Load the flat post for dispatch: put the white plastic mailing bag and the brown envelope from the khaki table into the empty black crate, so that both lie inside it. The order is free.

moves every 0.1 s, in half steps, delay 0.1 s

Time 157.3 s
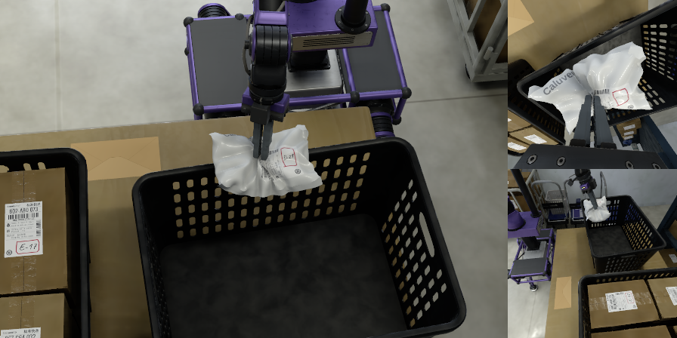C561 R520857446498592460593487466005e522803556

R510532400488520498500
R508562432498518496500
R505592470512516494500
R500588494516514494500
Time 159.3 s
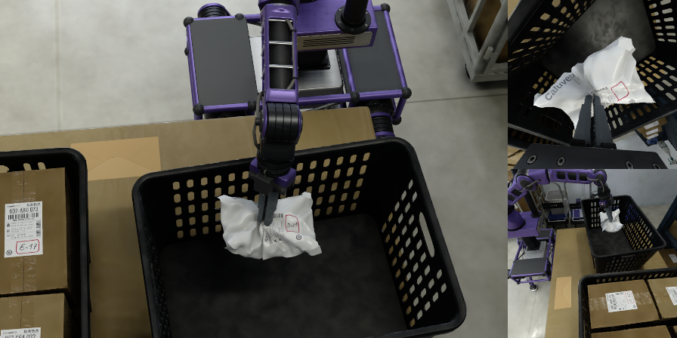C561 R522880428495594466584485448004e526823537

hold
hold
hold
hold
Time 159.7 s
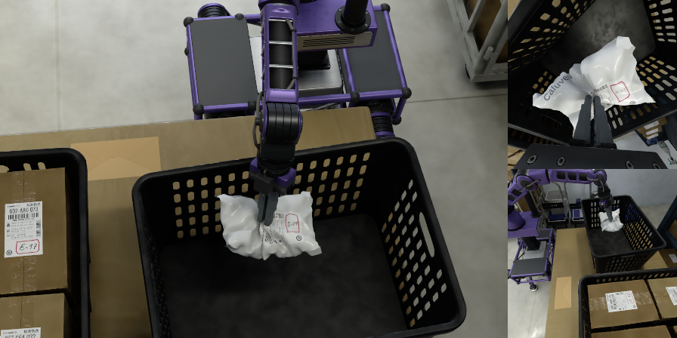C561 R522880428495594466584485448005e526823537

hold
hold
hold
hold
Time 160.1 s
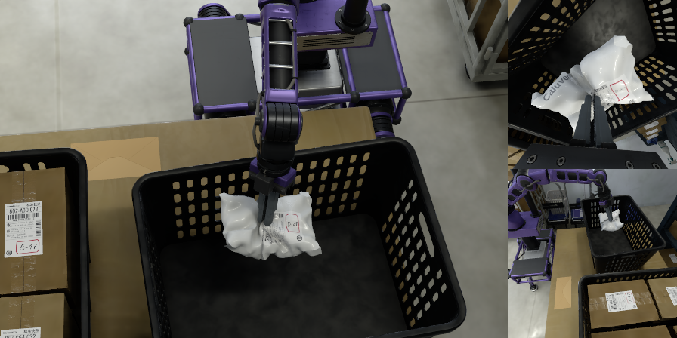C561 R522880428495594466584485448004e526823537

hold
hold
hold
hold
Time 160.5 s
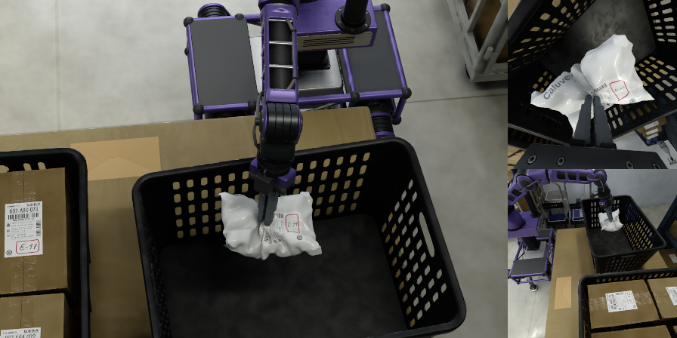C561 R522880428495594466584485448004e526823537

hold
hold
hold
hold
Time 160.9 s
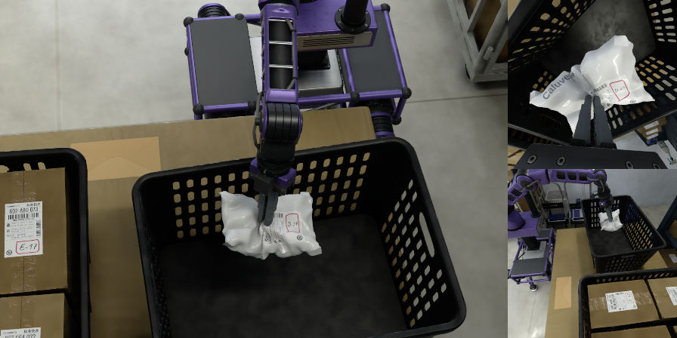C561 R522880428495594466584485448004e526823537

hold
hold
hold
hold
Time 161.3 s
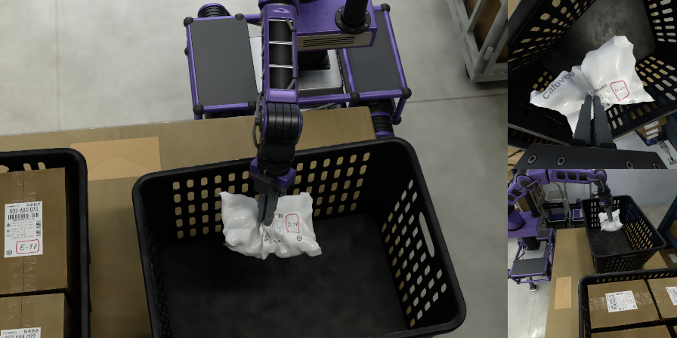C561 R522880428495594466584485448004e526823537

hold
hold
hold
hold
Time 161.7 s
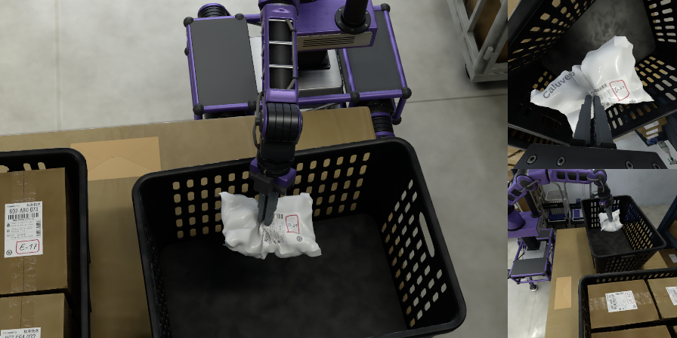C561 R522880428495594466584485448004e526823537

hold
hold
hold
hold
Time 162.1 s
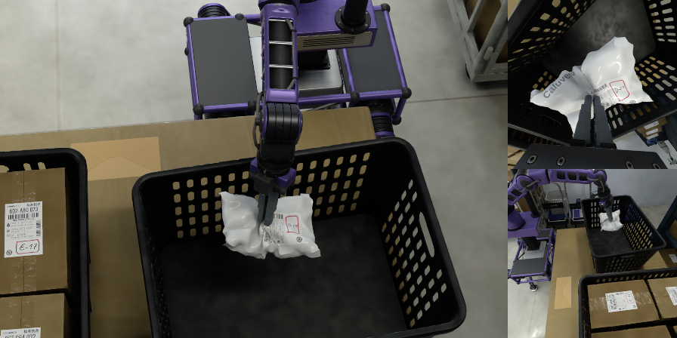C561 R522880428495594466584485448004e526823537

hold
hold
hold
hold
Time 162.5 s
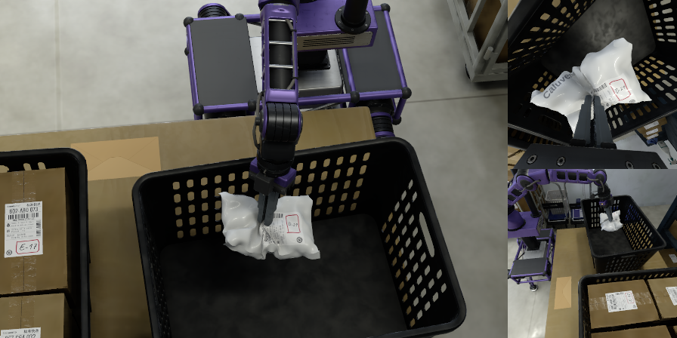C561 R522880428495594466584485448004e526823537

hold
hold
hold
hold
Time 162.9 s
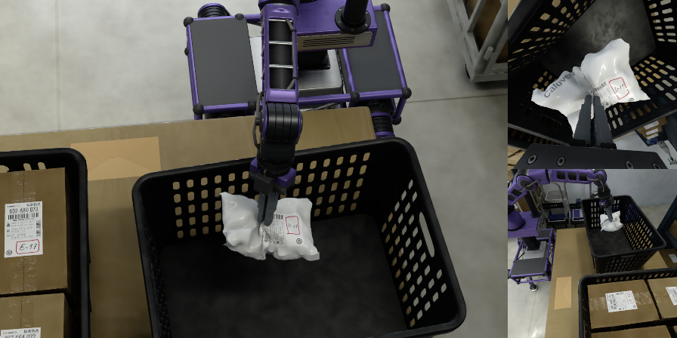C561 R522880428495594466584485448004e526823537

hold
hold
hold
hold
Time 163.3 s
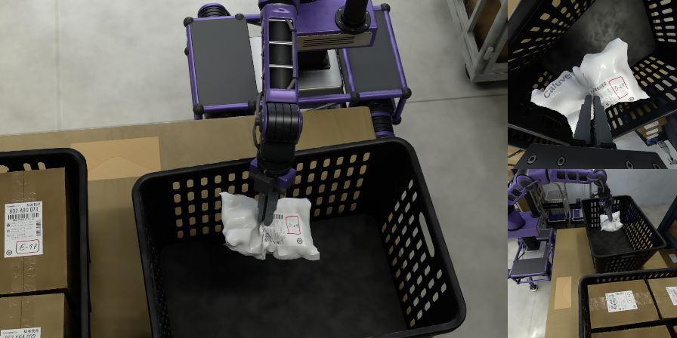C561 R522880428495594466584485448004e526823537

hold
hold
hold
hold
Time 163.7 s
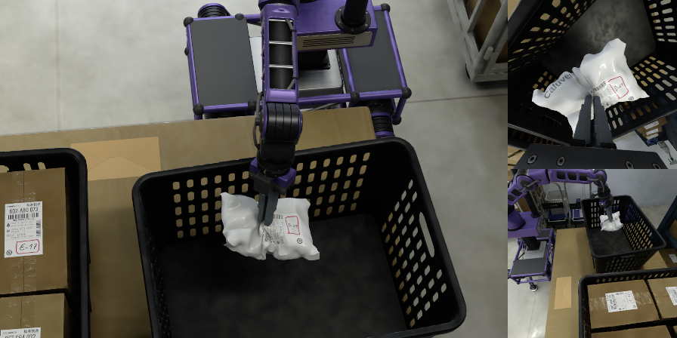C561 R522880428495594466584485448004e526823537

hold
hold
hold
hold
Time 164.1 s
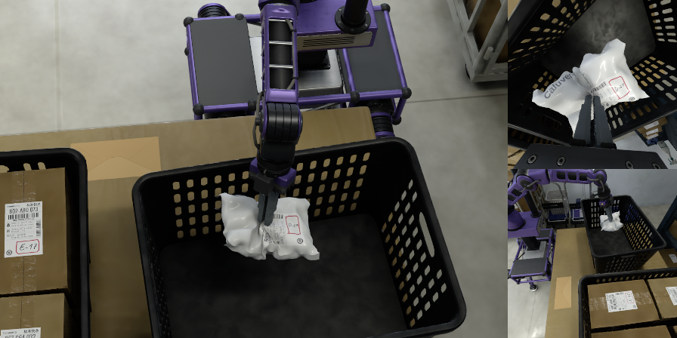C561 R522880428495594466584485448004e526823537

hold
hold
hold
hold
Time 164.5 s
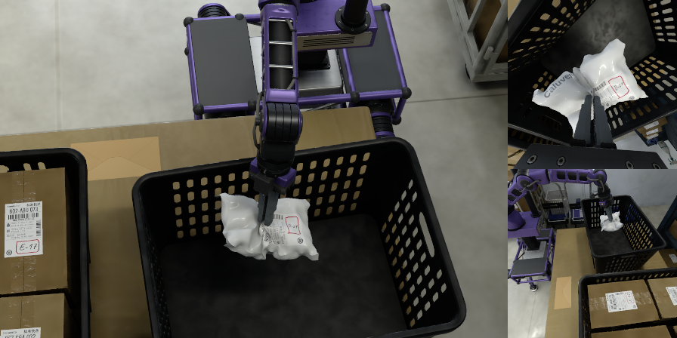C561 R522880428495594466584485448004e526823537

hold
hold
hold
hold
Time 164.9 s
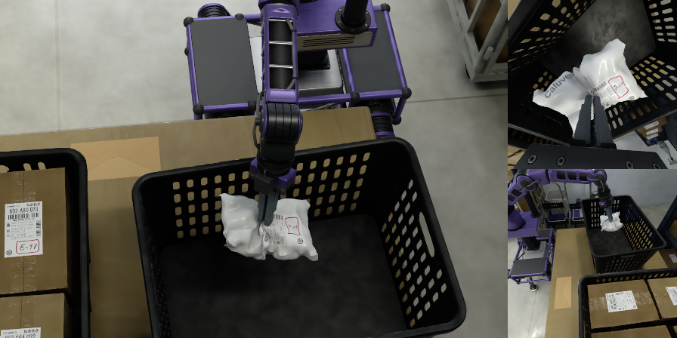C561 R522880428495594466584485448004e526823537

hold
hold
hold
hold
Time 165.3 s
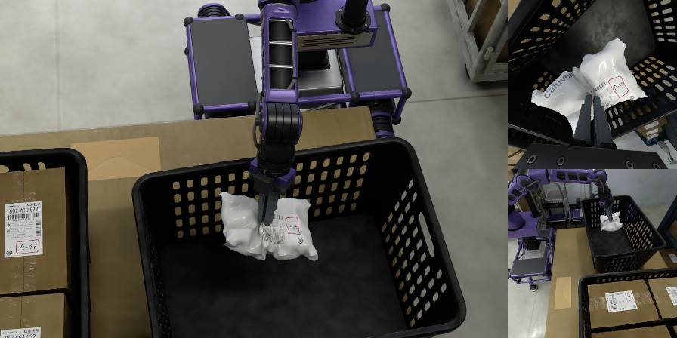C561 R522880428495594466584485448004e526823537

hold
hold
hold
hold
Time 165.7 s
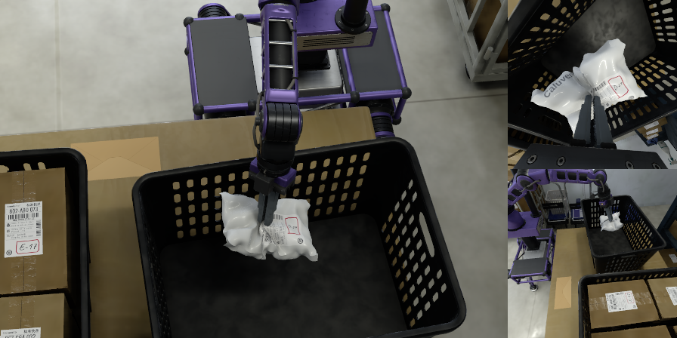C561 R522880428495594466584485448004e526823537

hold
hold
R500524502502500500500
R500552502504500498500
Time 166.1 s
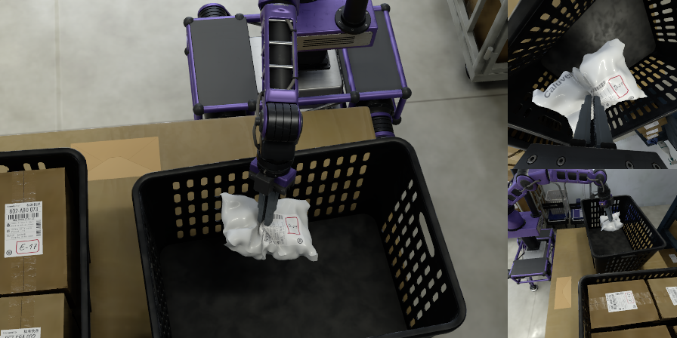C561 R522881428495594466584485448004e526823537

R498578502506500498500
R500590502506500500500
R502598502506500500500
R500600502508500498500
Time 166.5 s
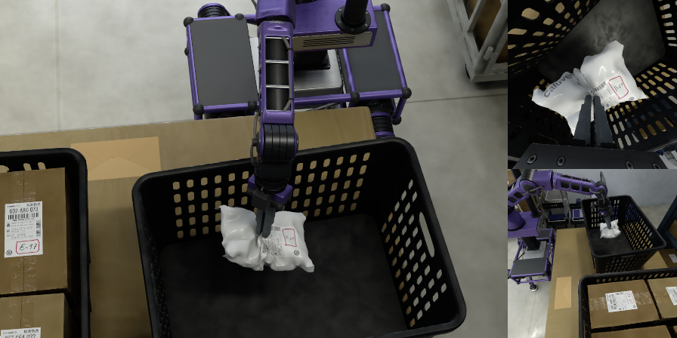C561 R523901428496596471584487447004e525829534

R498598502508502498500
R502598502506502500500
R502598504506500500500
R500598502506500498500
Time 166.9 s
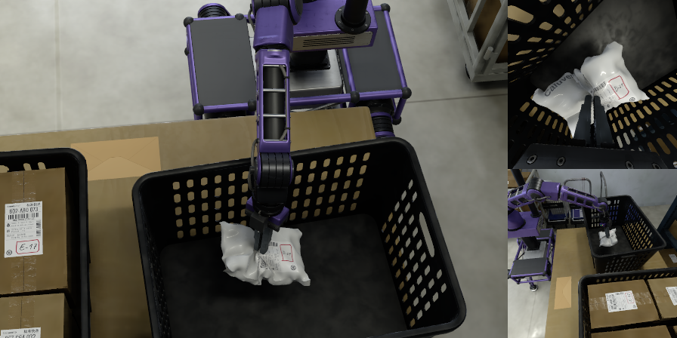C561 R522923429497597477584490446004e525840529

R500590502506500498500
R502580502504500500500
R500566502
R500550500
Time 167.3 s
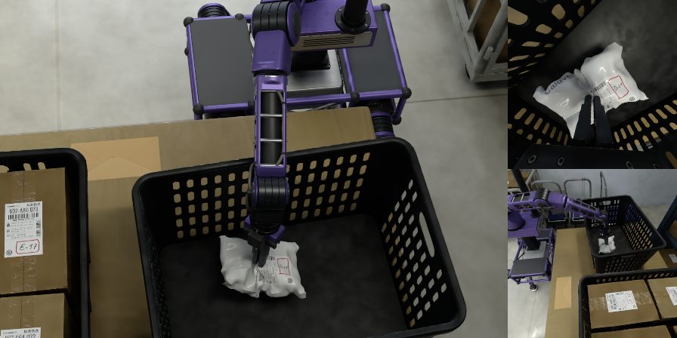C561 R522941429497598480584491446004e525851525

R500538500500500500500
R500532500500500500540
R498520500500500500540
R500504500500500500540
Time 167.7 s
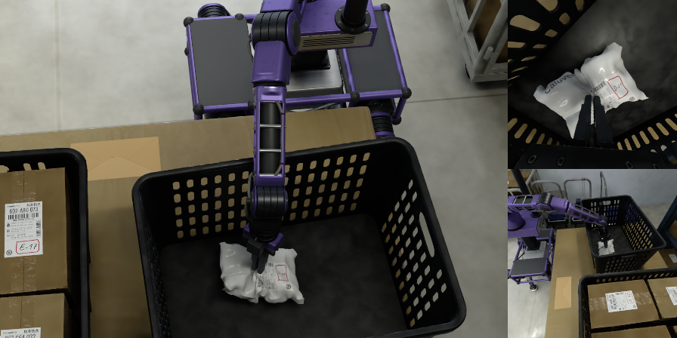C561 R522948429497598480584491446004e525856524

R502498500500500500540
R500498500500500500540
R500500500500500500533
hold
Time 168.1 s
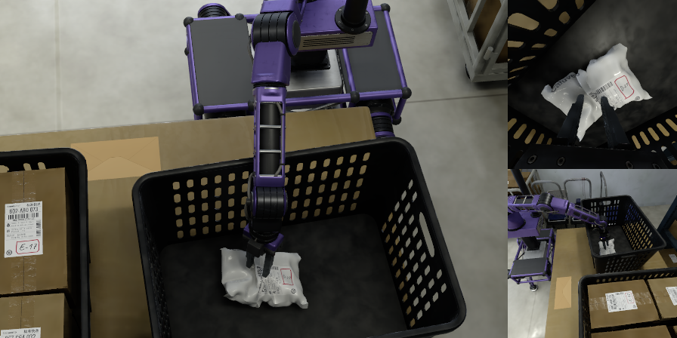C561 R522948429497598480584491446046e525856524

hold
hold
hold
hold
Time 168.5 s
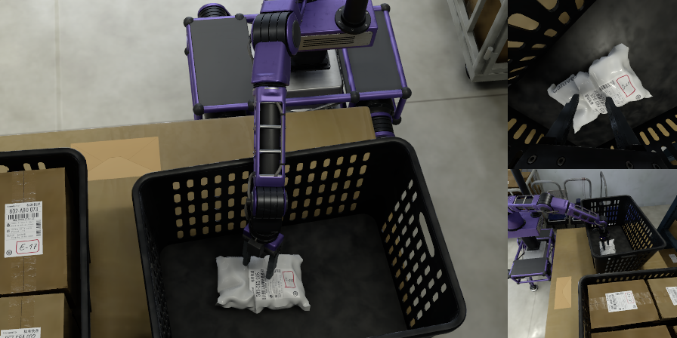C561 R522948429497598480584491446051e525856524

hold
hold
hold
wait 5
R500470500
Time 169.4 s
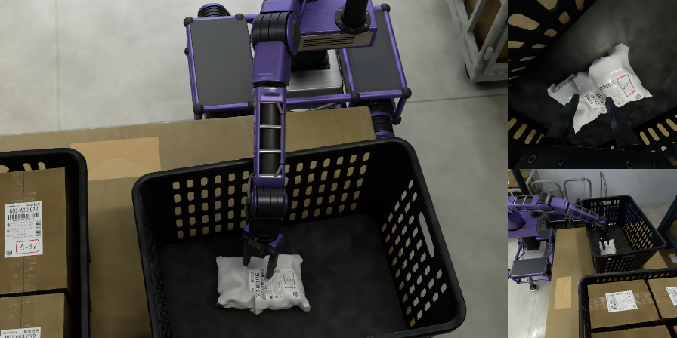C561 R522948429497598480584491446051e525856524

R500438500
R500408500498502500500
R500398500496506500500
R498388500492508500500
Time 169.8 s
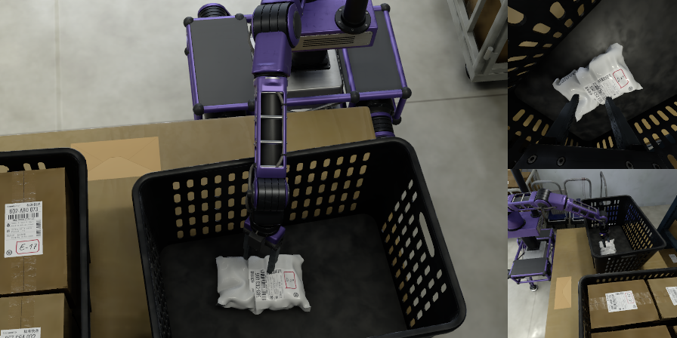C561 R523933429497598479583490445051e525844527

R498390500492510498500e493434528
R498388498490512498500e493438530
R500388498488512500500
R500388500488512500500
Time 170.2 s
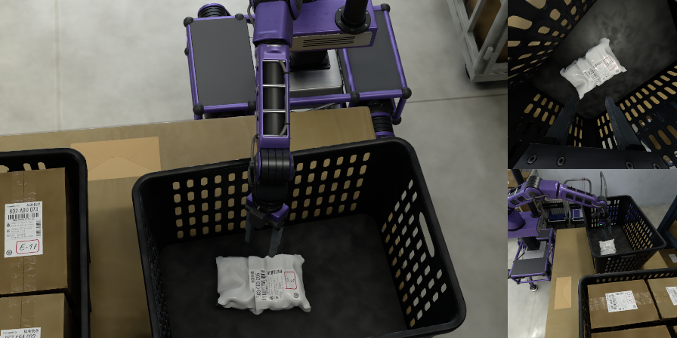C561 R522909429496596472579485440051e525829534

R498390500490512498500
R488392508490512496500
R477400521490514496496
R459424545492516494500
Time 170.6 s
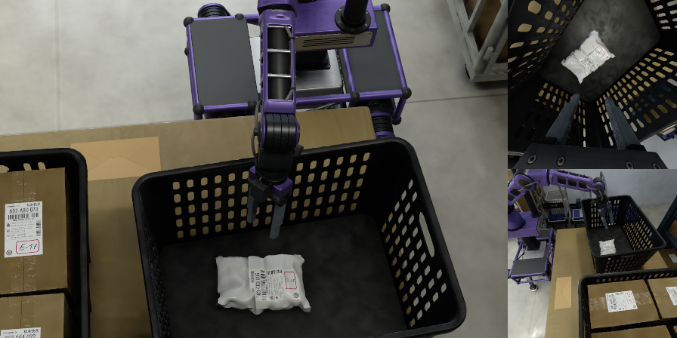C561 R521884430495593464572479434051e525817542

R440454565494518490493
R428478578496518488500
R428492580498516488500
R426500582500516488500
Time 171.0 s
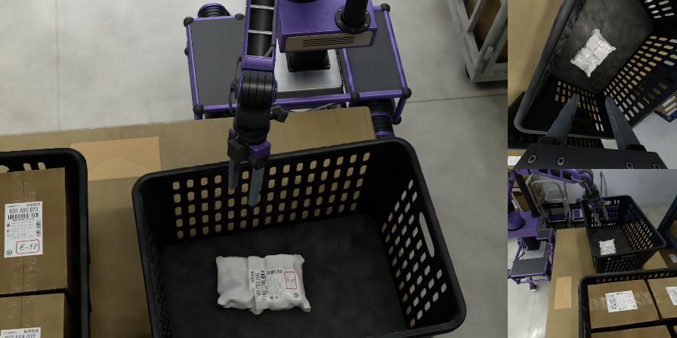C561 R508876445496592461561471427045e518804558

R426500582500516486495
R426500582498516486500
R426500582500516488497
R426500582500516488500
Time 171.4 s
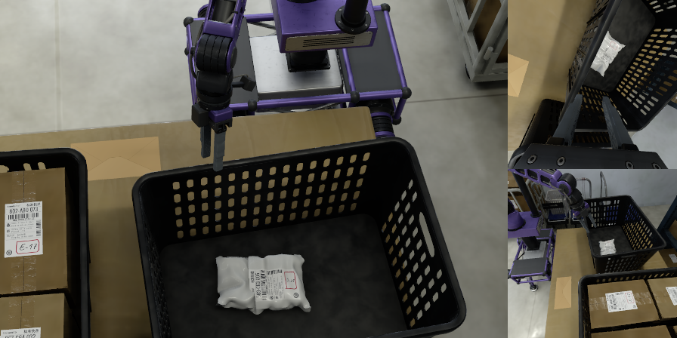C561 R491876462500592460549465420036e513797572

R428500582500516488497
R426500582498516488500
R426506578498516488496
R424520574500516488500
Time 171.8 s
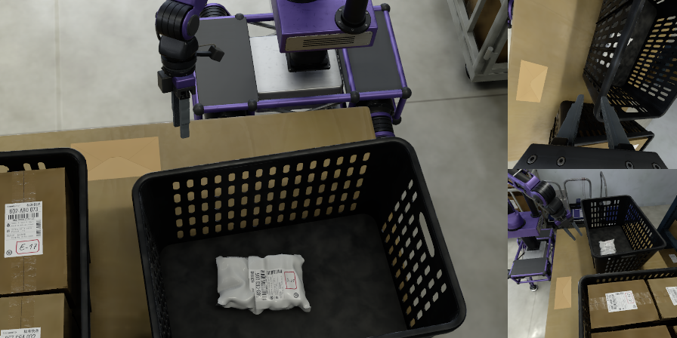C561 R475876480503591459535460415029e509793583

R426536566500514490494
R429558552498510492500
R435576538496508494494
R441590527498508496500
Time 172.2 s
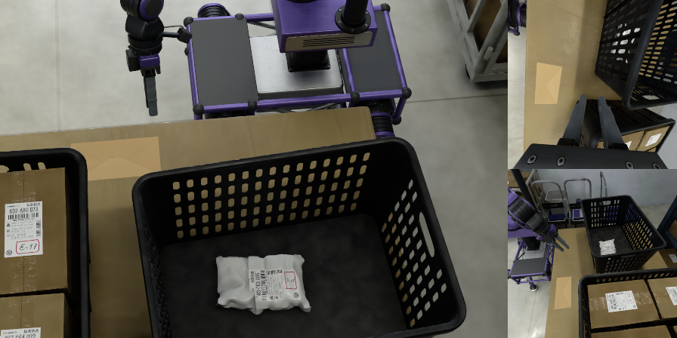C561 R459886493506590457524457413017e500797587

R448594519498506498494
R450598513498504498500e434550498
R450598511496504498497e434556498
R450596513496504498500e438560497
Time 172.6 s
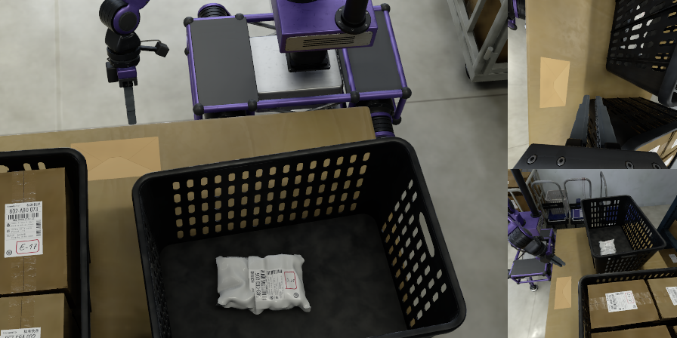C561 R447906497507589455519455413005e486808586

R450596513498504498495
R452598513498504498500
R458600513496504498500
R464602515496504498500
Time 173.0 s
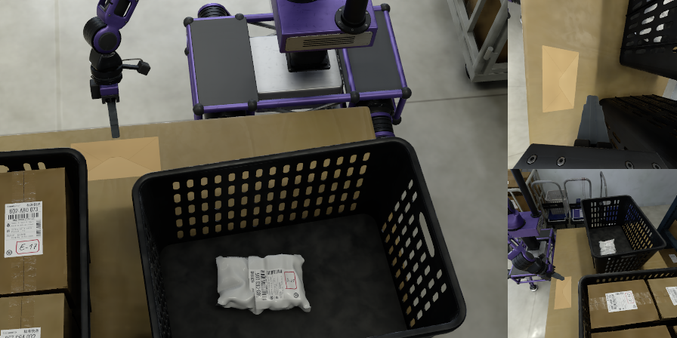C561 R436928499507588453516453413000e473823586

R468598513496504500500
R476578509498504500500
R484554508
R492526504500502500500
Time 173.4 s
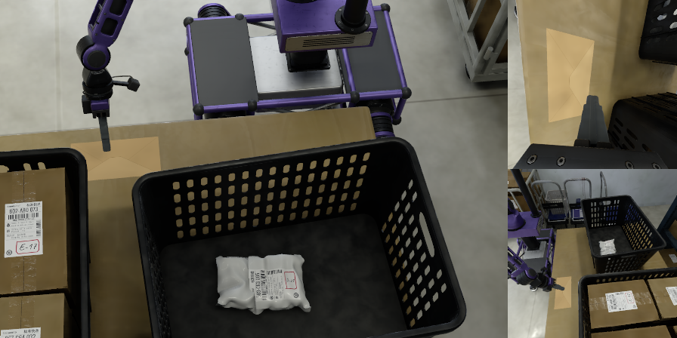C561 R429947502507587451513450414000e466836586

R498508502
hold
hold
R496518502
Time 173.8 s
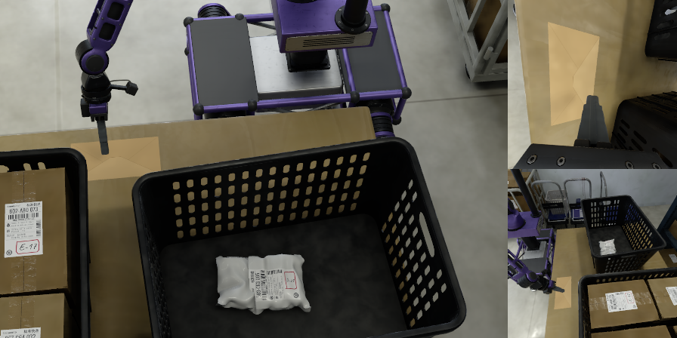C561 R429949502507587451512450414000e466837586

R492538502
R490548504
R492546504
R494540502
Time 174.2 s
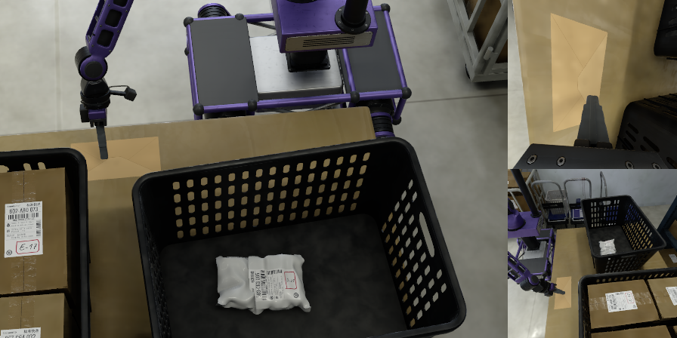C561 R427958503507587451512450414000e463844585

R498532500
R498526500
R500524502
R500514502
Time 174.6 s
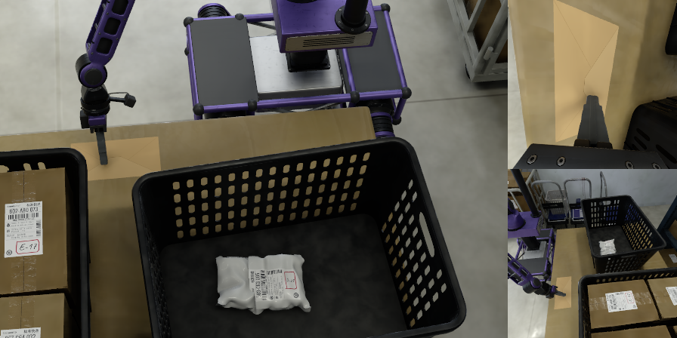C561 R426963503507587450512450414000e462849584

R502514502
hold
hold
R501510526498500498500
R499506550494500498500
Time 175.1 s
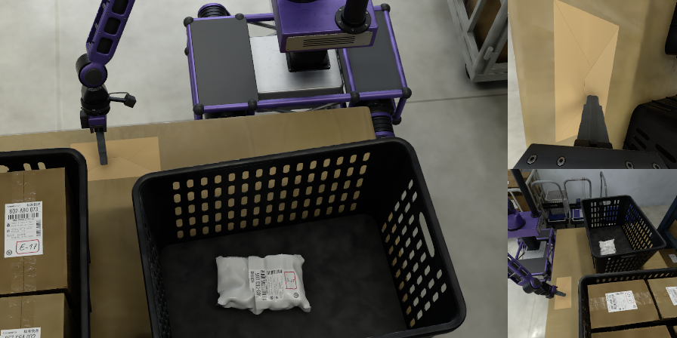C561 R426963504507586449512449415000e461849587

R498504564492500498500
R498504564490500498500
R498504566490500498500
R498500566490500498510
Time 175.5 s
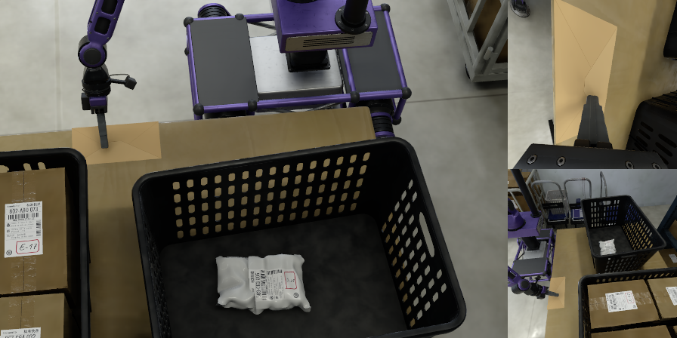C561 R425963518507582443511443419000e458849604

R501484560484500498507
R501466556474500495520
R507472560468500495500
R514488566464500495526
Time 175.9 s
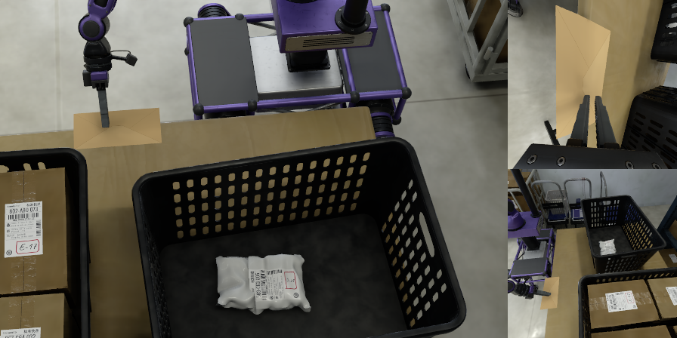C561 R425958531509571430510430429020e458854628

R519506558462500493500
R519518546464500495508
R515528524472500497500
R512530506480500498500
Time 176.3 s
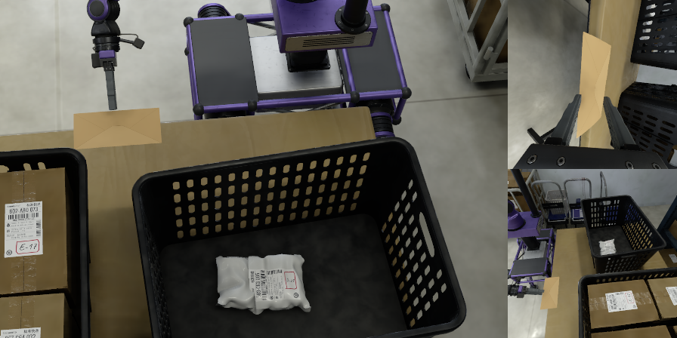C561 R429961541511551415507414449042e463874650

R508520498490500498500
hold
hold
R500502500
R500502498
